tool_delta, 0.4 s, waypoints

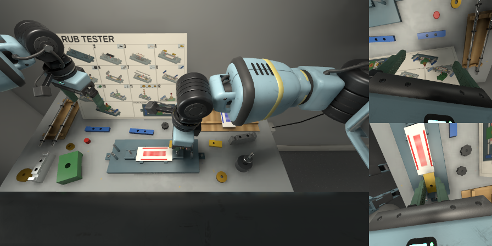R -24 428 217, -20 98 1, 1 -1 100, 23. L -327 394 350, 0 100 0, -93 0 36, 110. Base. Head 0 56. Camera 514, 0 83 56, 100 0 0

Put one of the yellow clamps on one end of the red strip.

R503490507500500500492 L500500499 B500500500 E500500
